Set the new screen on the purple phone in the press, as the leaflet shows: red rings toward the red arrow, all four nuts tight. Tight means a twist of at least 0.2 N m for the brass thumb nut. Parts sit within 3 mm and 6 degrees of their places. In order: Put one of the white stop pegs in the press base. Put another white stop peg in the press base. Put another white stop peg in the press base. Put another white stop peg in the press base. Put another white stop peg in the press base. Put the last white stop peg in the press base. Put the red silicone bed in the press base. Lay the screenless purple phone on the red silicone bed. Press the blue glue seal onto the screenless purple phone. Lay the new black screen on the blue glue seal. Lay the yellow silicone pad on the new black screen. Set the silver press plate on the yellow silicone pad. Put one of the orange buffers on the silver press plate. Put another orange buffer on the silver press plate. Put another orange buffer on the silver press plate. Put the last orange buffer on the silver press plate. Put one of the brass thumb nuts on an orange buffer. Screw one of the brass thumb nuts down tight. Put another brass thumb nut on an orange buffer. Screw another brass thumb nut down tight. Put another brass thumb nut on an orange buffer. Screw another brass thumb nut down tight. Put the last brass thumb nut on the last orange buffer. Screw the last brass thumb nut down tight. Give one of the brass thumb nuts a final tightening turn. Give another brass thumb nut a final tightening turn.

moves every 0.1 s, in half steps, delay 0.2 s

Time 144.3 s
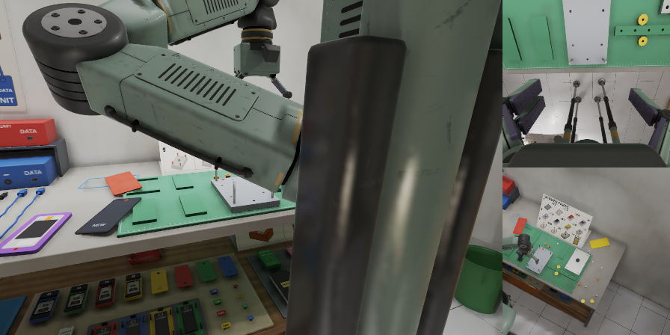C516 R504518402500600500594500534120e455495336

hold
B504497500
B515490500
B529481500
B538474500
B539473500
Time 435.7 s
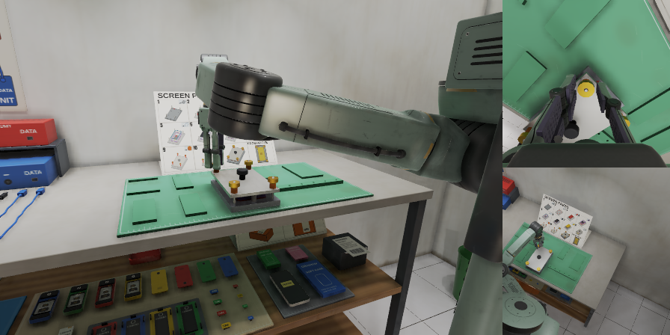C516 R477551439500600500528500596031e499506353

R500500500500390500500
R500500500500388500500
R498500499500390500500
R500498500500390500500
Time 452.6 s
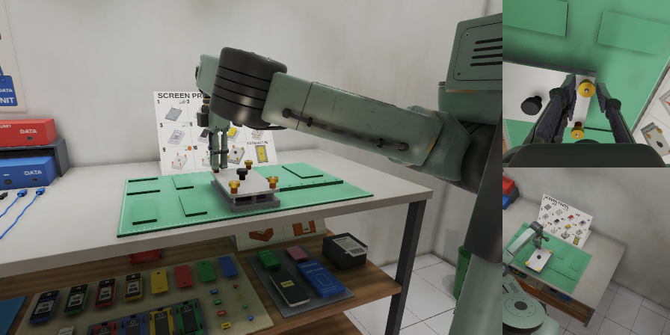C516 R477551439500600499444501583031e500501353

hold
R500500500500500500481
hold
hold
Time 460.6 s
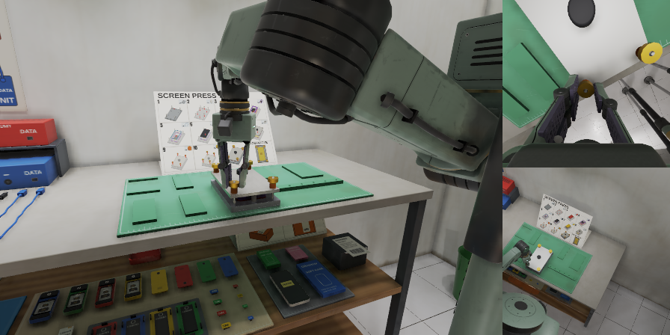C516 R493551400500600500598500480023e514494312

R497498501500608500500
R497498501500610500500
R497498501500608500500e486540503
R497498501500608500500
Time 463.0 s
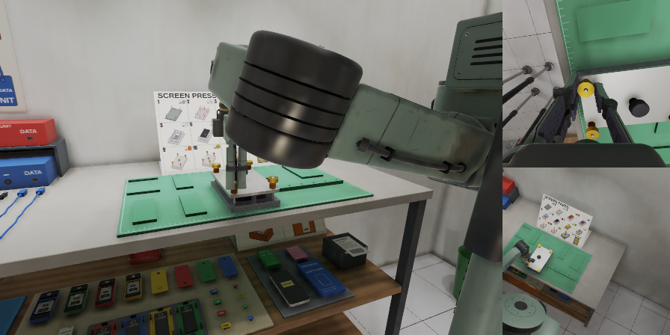C516 R493551400500600500485500599024e510504313

R501500498500528500500
R499500497500512500500
hold
hold
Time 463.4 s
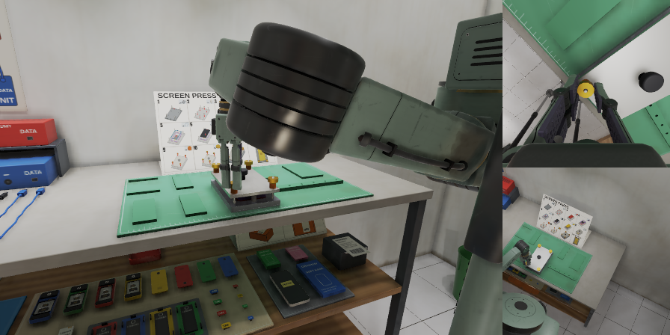C516 R492551401500600500528500596024e510503313

R498500499499522502500
R498500499499544502500
R498500499500554500500
R498500499500550500500
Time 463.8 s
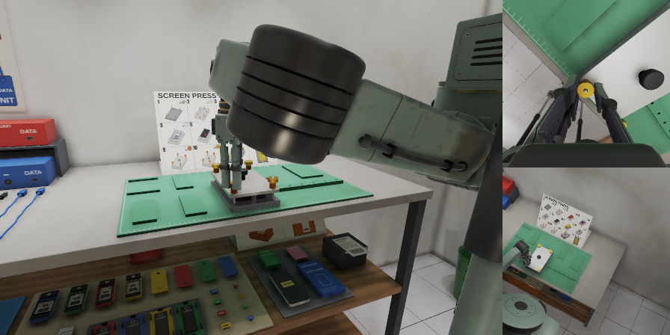C516 R492551401500600500535500594024e510503313

R498500499500534500500
R497500501
hold
hold
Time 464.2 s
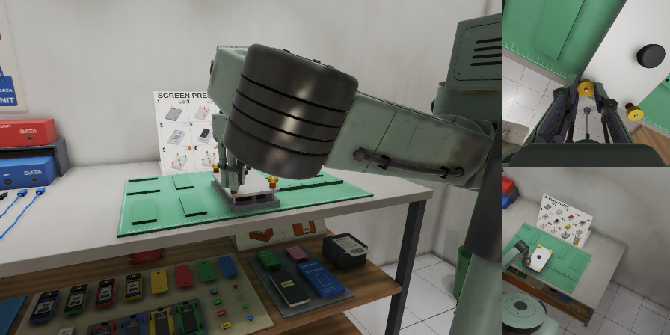C516 R493551400500600500563500578024e510506313

R497500501499524502500
R497500501499546502500
R499500502500558500500
R500500500500552500500
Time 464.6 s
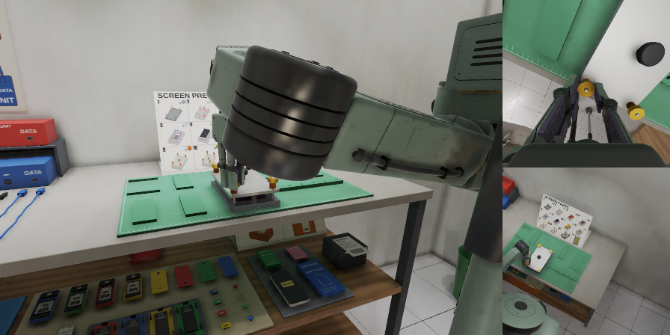C516 R492551400500600500567500574024e509507313

R498500499500534500500
R498500499
hold
hold
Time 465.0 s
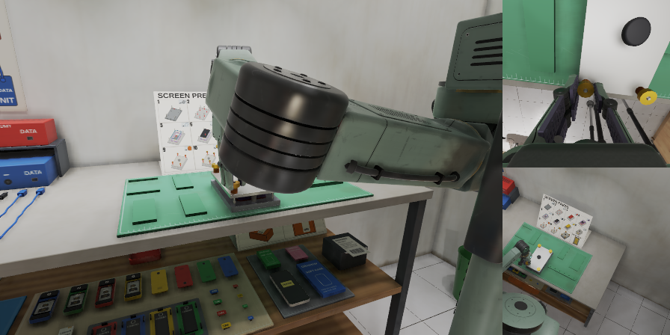C516 R492551401500600500588500547024e508510314

R498500499500500500514
R498500499500500500511
hold
hold
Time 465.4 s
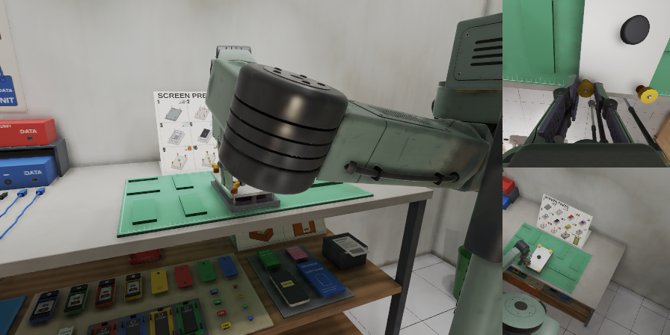C516 R492551400500600500589500546026e508510314

hold
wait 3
R500478500
R502460501500490500500e509458499
R507458503500452500500e515440500
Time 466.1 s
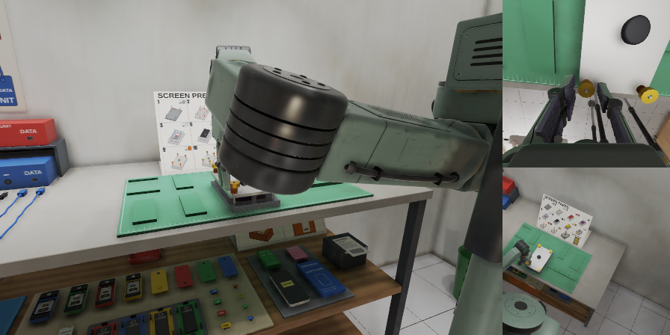C516 R492551400500600500589500546034e508510314

R514474503500414500500
R515486506500396500500
R517494507500390500500
R517498507500388500500
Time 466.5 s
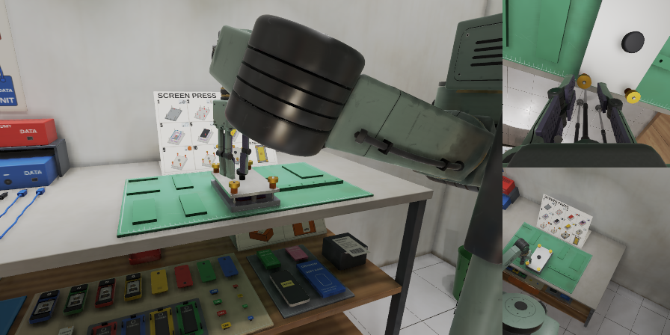C516 R494544401500600500570500571034e511500314

R517498507500390500500e510472502
R515498506500388500500e507480503
R517500507500390500500e501494503
R517500507500390500500e500494504
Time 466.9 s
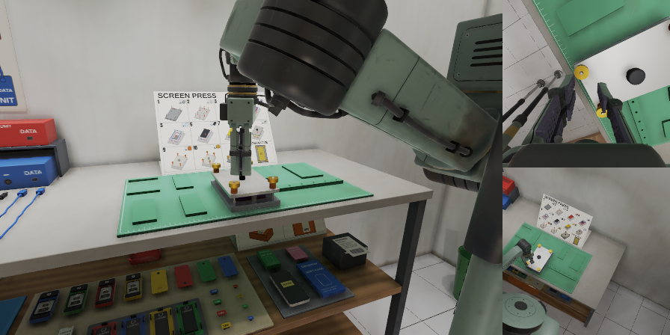C516 R497543402500600499497501600034e514492314

R517498507500388500500e495506502
R515498506500390500500e500496500
R515500506500390500500e497502501
R517500507500390500500e499498502
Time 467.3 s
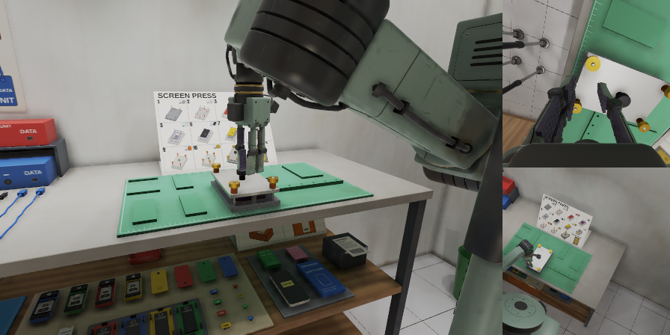C516 R501543404500600499427501568034e514491315

R517500507500390500500e497504501
R517498507500390500500e497506503
R517500507500390500500e499500502
R517500507500390500500e499496502
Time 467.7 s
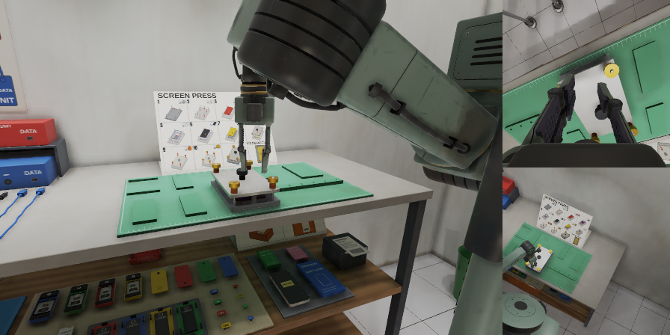C516 R504543405500600500400500495034e513491316

R517500507500388500500e501492503
R515498506500390500500e497502503
R516498504500390500500e499500502
R517498507500388500500e498500504
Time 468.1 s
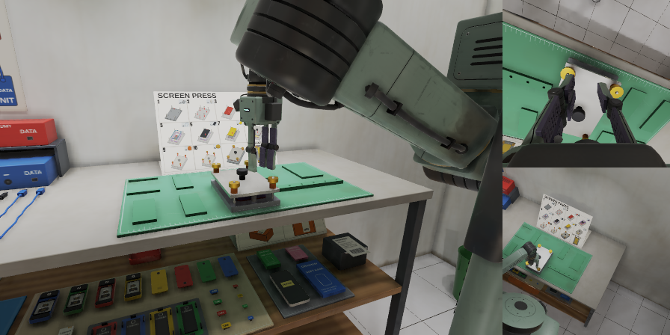C516 R507543406500600500434500425034e513490316

R517500507500388500500e497500507
R517500507500390500500e495504507
R515500506500390500500e493506506
R517500507500388500500e500494506
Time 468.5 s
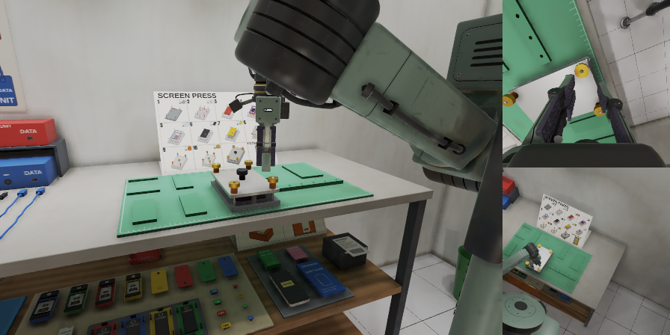C516 R511542408500600500508500400034e513490318

R517500507500394500500e498496506
R512508503500422500500e499498502
R506516502501452498500
R502514501501478498500
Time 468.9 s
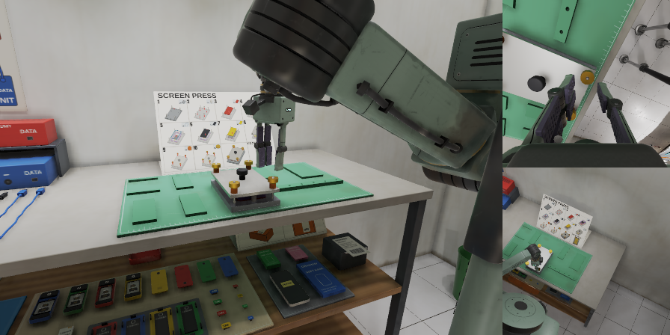C516 R514542409499600500575501434034e512490319

hold
hold
R500500500500500500500
hold
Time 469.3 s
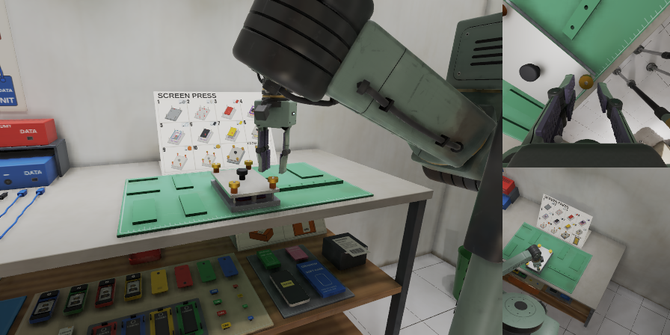C516 R515545409500600500588500453034e512490319

R500504500
R500514500
R500526500
R499530502
R501528503
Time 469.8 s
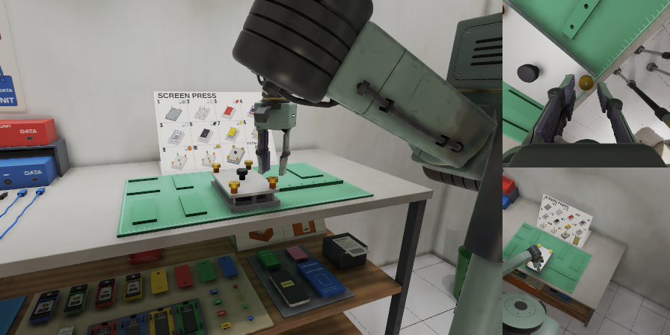C516 R515547409500600500588500453034e512490319

R500516500
hold
hold
R500500500500500500478
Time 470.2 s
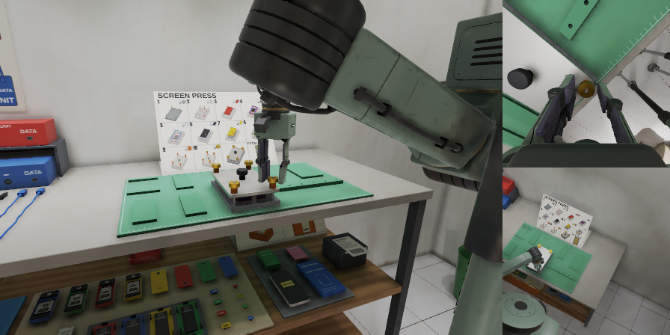C516 R515551409500600500588500453034e511492319

hold
hold
hold
R499500502
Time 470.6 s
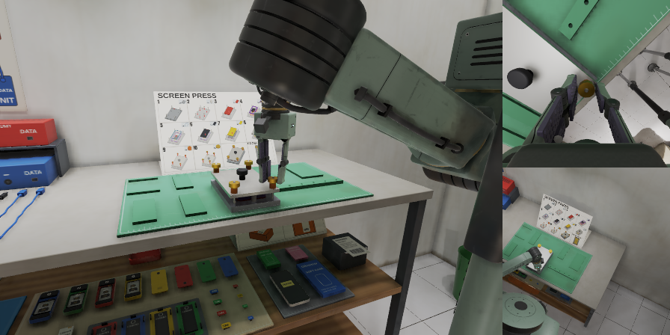C516 R515551409500600500588500453025e511492319

hold
hold
hold
R499500502500542500500
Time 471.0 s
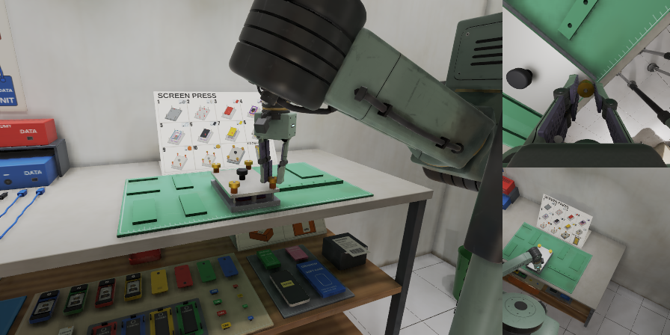C516 R515551409500600500588500453023e511492319

R499500502500584500500
R499500502500604500500
R499500502502606501500e483548506
R499500502502608501500
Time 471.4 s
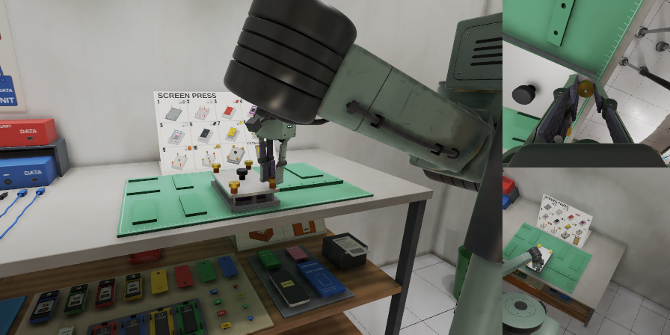C516 R515551409500600500565500424023e510495319

R499500502500606500500
R499500502500606500500e494514504
R499500502500604500500
R499500502501606498500e500500500
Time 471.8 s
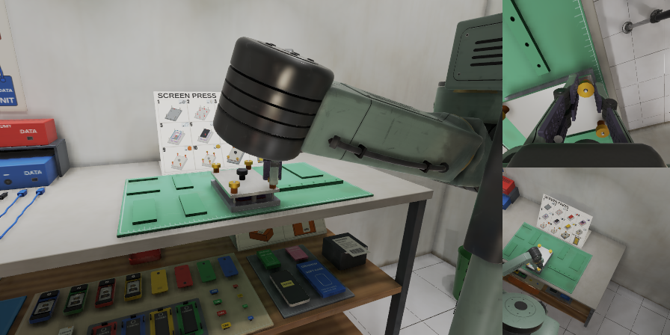C516 R515551409500600500494500400023e507504320

R502500501501606498500e502498496
R502500501502604501500e500502500
R502500501502606501500e501500498
R502500501500606500500
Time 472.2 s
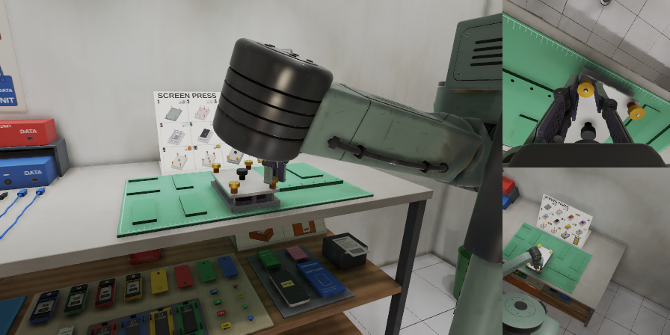C516 R515551409500600500428500431023e506504321

R502500501500606500500e502494501
R500500500498604499500e500496500
R501500498498606499500e497506501
R501500498500608500500e500502500
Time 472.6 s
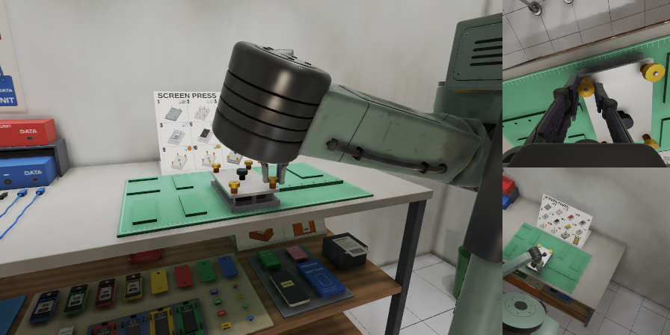C516 R515551410500600500400500498023e506505321

R499500497500606500500
R499500497500606500500e503494499
R499500497498604499500e501496498
R498500499500582500500
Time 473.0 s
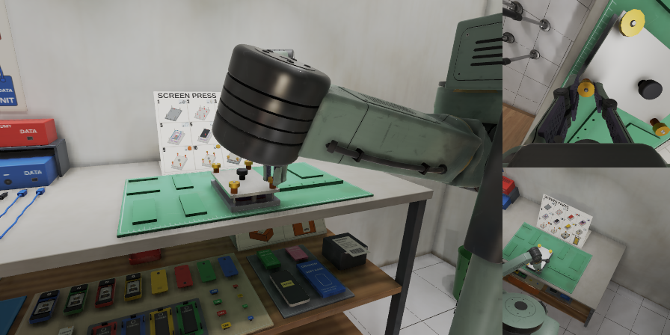C516 R515551410500600500426500568023e506505321

R498500499499554502500
R498500499499528502500
hold
hold
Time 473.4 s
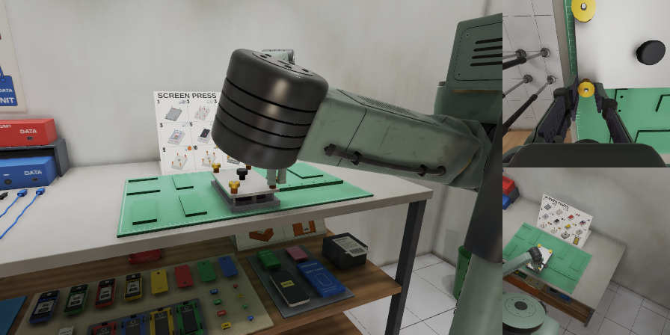C516 R515551409500600500468500595024e506506321

R498500499500524500500e506482496
R498500499500546500500e507478499
R498500499500556500500
R501500498500552500500
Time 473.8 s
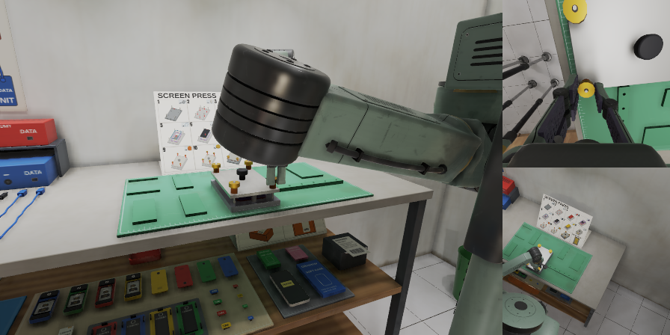C516 R515551409500600500480500598024e506505321

R501500498500534500500
hold
hold
R499500497498524499500e502492501
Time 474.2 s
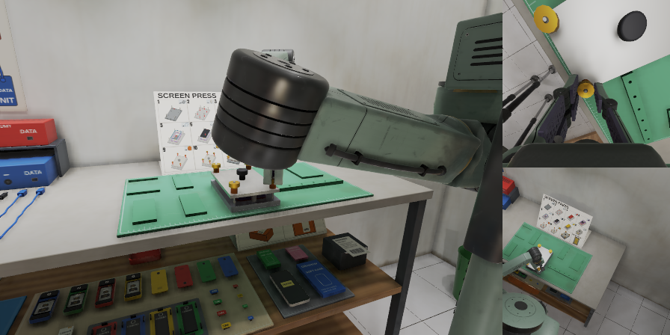C516 R515551410500600500509500600023e506506321

R499500497497546501500e505480498
R498500499499554502500e504486500
R498500499500552500500
R497500501500534500500
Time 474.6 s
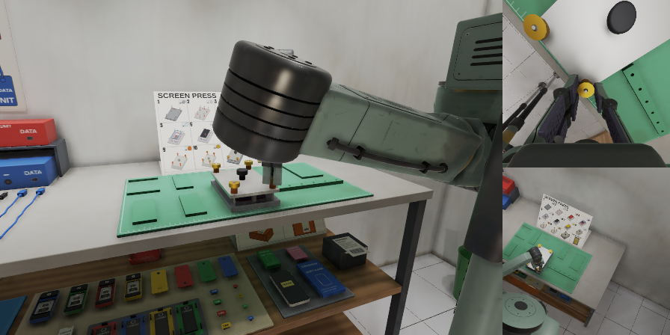C516 R515551409500600500529500596024e506505321

R497500501
hold
hold
R497500501500502500514
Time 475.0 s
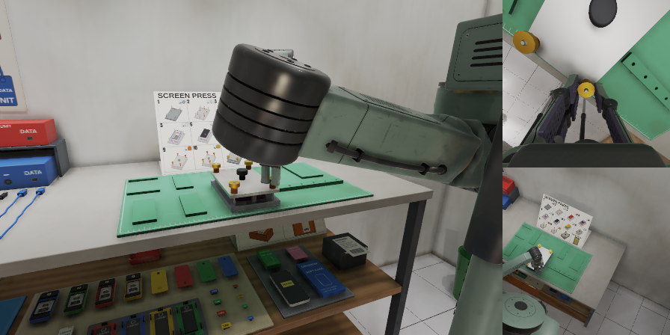C516 R515551409500600500547500588024e506505321

R497500501500502500510
hold
hold
hold
hold
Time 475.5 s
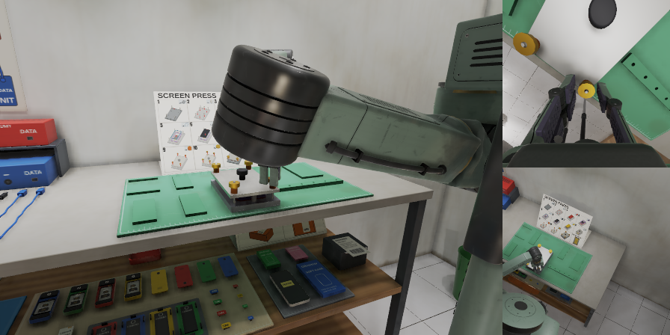C516 R515551409500600500547500588034e506505321

R500482500
R501464498500500500526
R503440493
R506424485
R510416476
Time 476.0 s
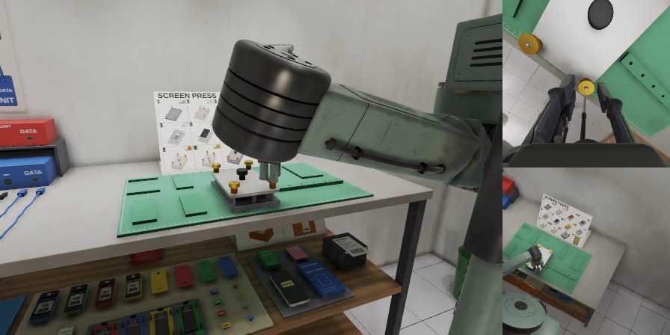C516 R515548409500600500548500588035e506504321

R512422470e529446475
R509440471e537438472
R506462481e527458481
R503482493500500500500
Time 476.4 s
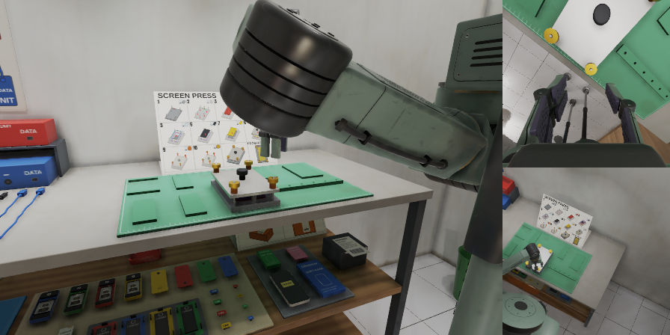C516 R517532405500600500548500588060e510495318

hold
hold
hold
hold
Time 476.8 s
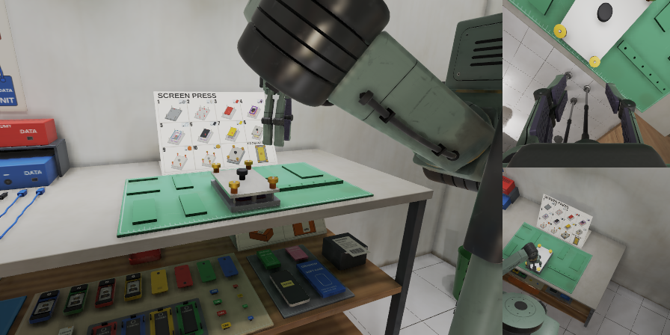C516 R518526402500600500548500588060e514490316

hold
hold
hold
hold
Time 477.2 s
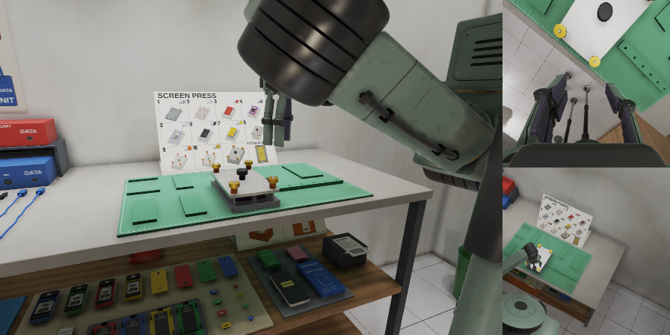C516 R518526402500600500548500588060e514490316

hold
hold
hold
hold
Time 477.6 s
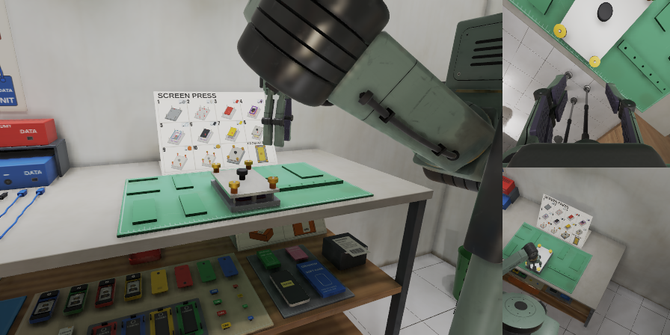C516 R518526402500600500548500588060e514490316

done
